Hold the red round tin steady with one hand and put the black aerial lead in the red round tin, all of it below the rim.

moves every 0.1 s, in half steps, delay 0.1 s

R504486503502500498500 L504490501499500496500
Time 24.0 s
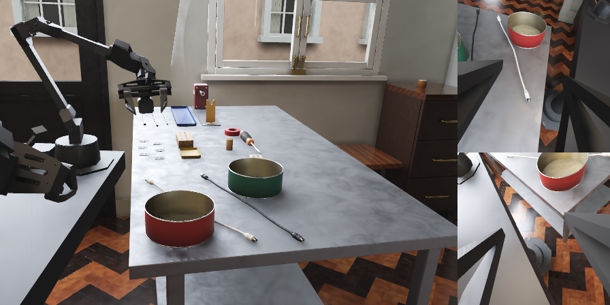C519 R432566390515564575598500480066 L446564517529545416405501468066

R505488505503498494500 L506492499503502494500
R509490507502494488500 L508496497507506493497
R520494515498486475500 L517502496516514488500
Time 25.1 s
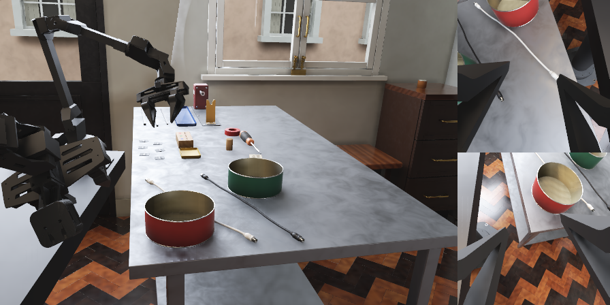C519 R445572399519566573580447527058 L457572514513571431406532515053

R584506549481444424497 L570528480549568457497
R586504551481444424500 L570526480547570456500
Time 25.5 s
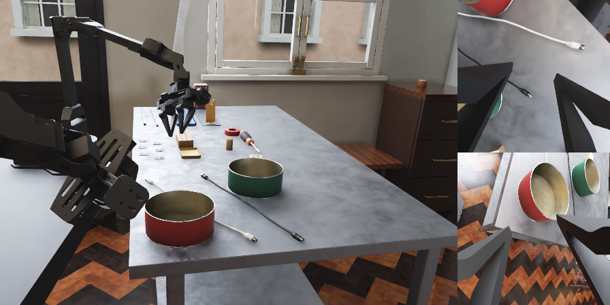C519 R456576407522567571538428557050 L466579511507585448428540557046

R585506553479442424495 L566520479540572459497
R583506553477442424500 L565522481540574459500
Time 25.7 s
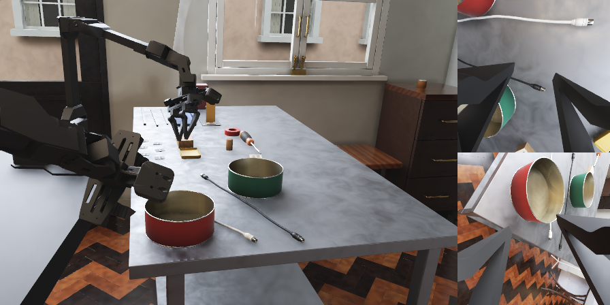C519 R462578410523568570512427567050 L471582510506590458446539574043

R582506550477442426497 L565522481538576461497
R580506550477442426500 L563524481538576461500
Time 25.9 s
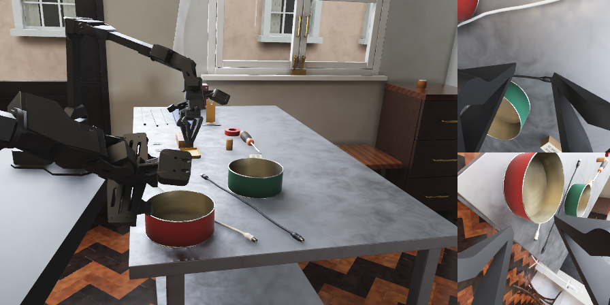C519 R466580414524568569491430571045 L474584509507593464461536585040

R576506549477442426500 L561524481538576463497
R570506549475442426500 L559524482536574463500
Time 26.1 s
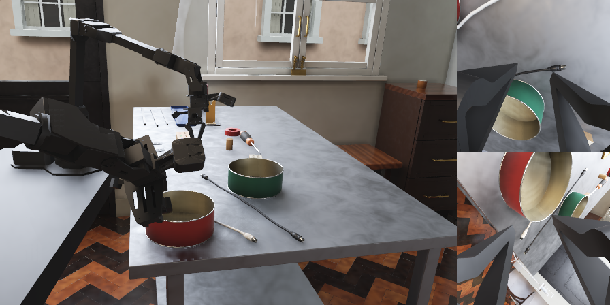C519 R473583418526568568459444572042 L479588508510596475489526596037

R566506546474442427496 L557524482534574464500
R558504545476444432500 L553524484531568468500
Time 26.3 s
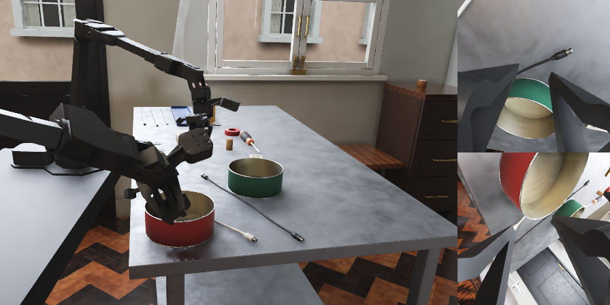C519 R478586422528569567438460567042 L483592507514597482512516598034

R552502544478450440500 L547522485526558472496
R545500541486464456500 L539518485520544477500
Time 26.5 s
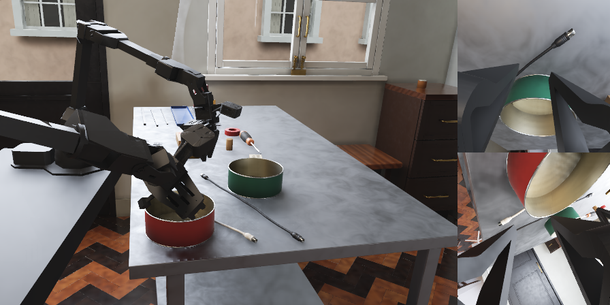C519 R483588425529569566421479557038 L487595506519598488532505594034

R535496539492478469500 L532512487511528483500
R526492532499488482500 L524506487506516489500
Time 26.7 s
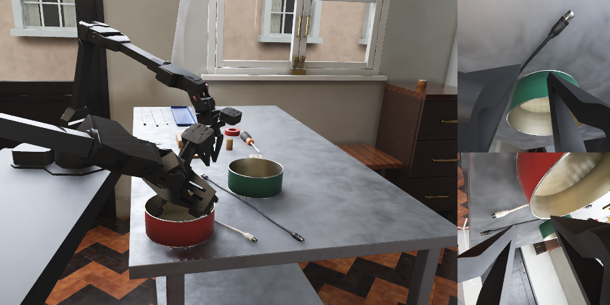C519 R486591427530569566413493548038 L490598506523597492545497589030

R515484524502494488497 L518498490
R509476520503496492497
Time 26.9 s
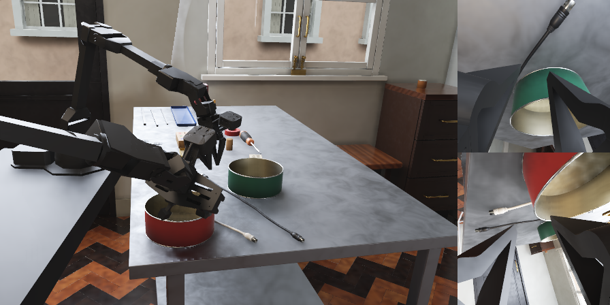C519 R488592429531569565411498545038 L491600505524597493549494587030

R506472515
hold
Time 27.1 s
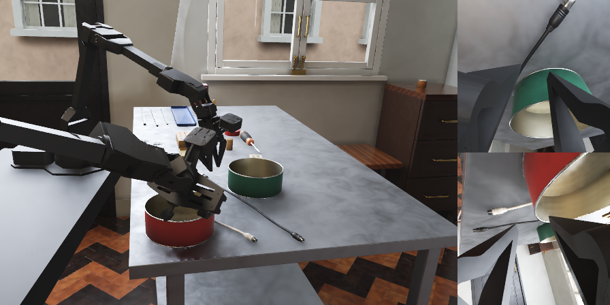C519 R489593430531569565410499544035 L491601505525597493550493586030

hold
R504476515 L510488487497500493500
R503482521505500493500 L508496485495494495500
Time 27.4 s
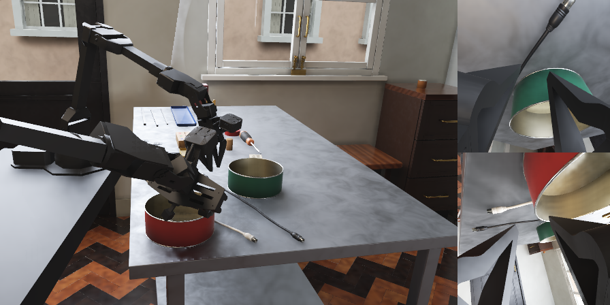C519 R489593430531569565410499544035 L491601505525597493550493586030

R506490529503498490500 L509508481493488495500
R507498537502498488500 L507520479490484497500
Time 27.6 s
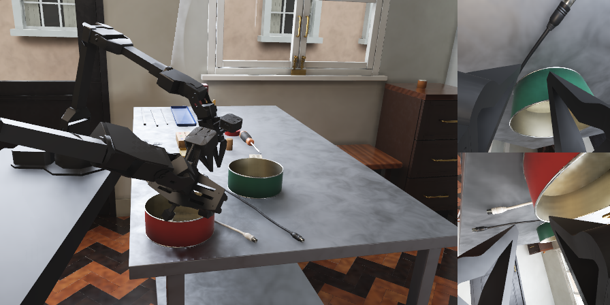C519 R489593430531569565410499544035 L492601505525597493550493586030

R510500542 L505526481490486499500
R512500542503500490500 L505530482492490499500
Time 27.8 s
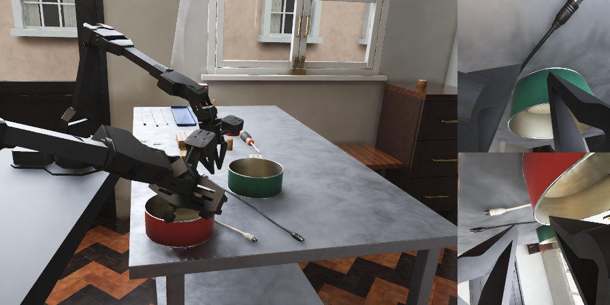C519 R489595432532569565410502543035 L492603504526596492545495589030

R514498540 L506530485
R515498539505500493500 L508528487496496497500
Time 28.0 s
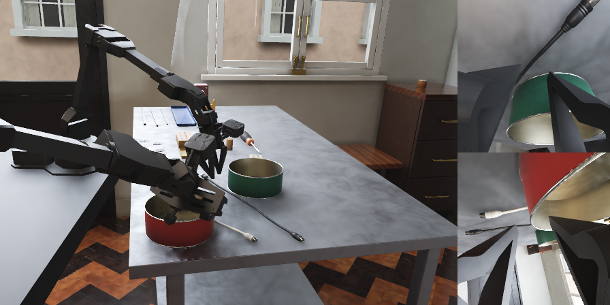C519 R490598434533569564410503543035 L493606503526596491542497591030

R515494537 L508524489
R514490530 L508516489
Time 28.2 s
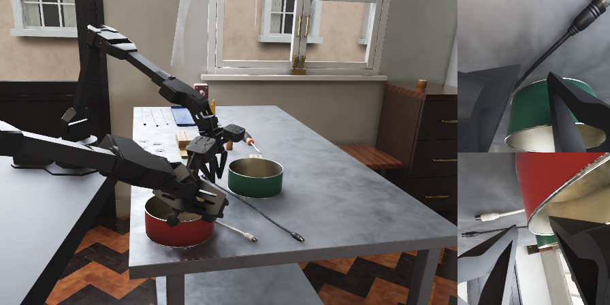C519 R491600437534569564410504543035 L493609503526596491541498591030

R511482524 L505508491
hold
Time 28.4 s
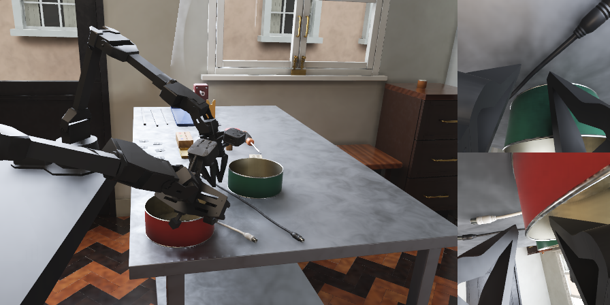C519 R491602438534569564410504543035 L494611502526596491540498591030

hold
hold
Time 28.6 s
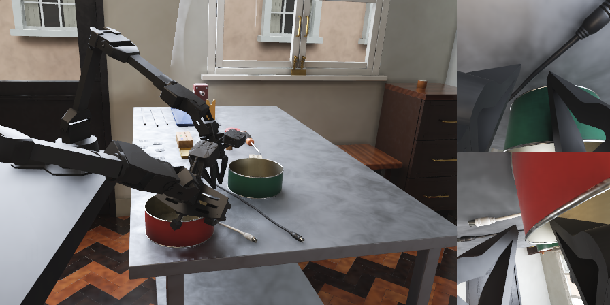C519 R492603439534569564410504543035 L494612502526596491540498591030

R504470513505500495465 L507490495
L508486499498500498470
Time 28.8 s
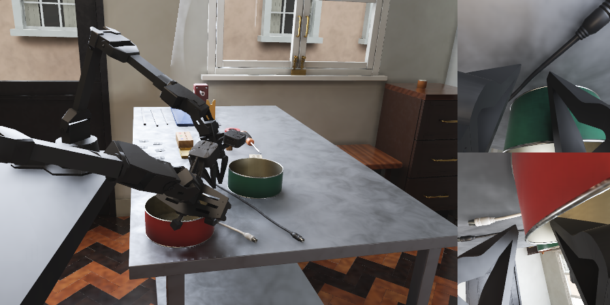C519 R492603439534569564410504543035 L494612502526596491540498591030

hold
L510484501
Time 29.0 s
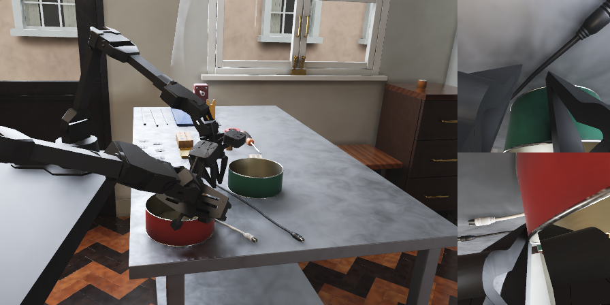C519 R492602439534569564410505543004 L494612502526596491540498591012

hold
R504470515507500497500
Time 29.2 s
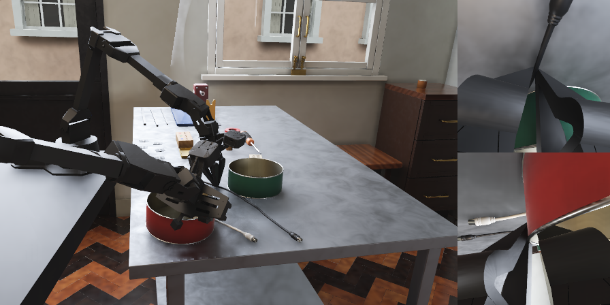C519 R492602439534569564410505543004 L493612502525596491541498591004

hold
hold
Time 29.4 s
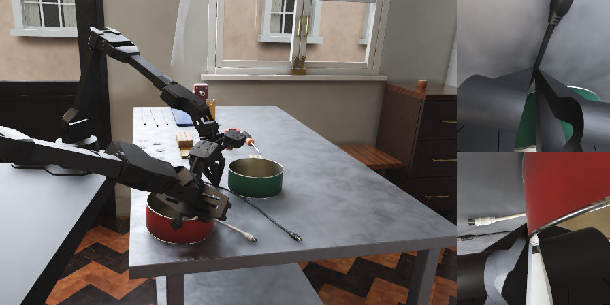C519 R492602439534569564410505543004 L493612502525596491541498591004

R502470512
hold
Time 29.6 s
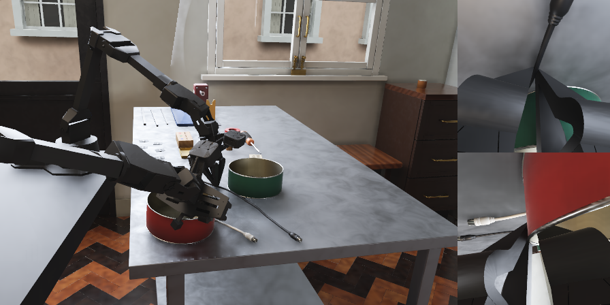C519 R492602439534569564410504543004 L493612502525596491541498591004

hold
hold
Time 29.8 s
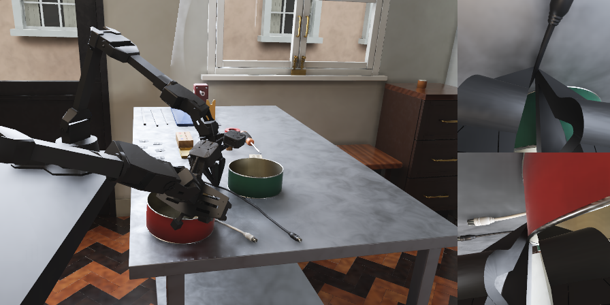C519 R492602439534569564410504543004 L493612502525596491541498591004

hold
hold
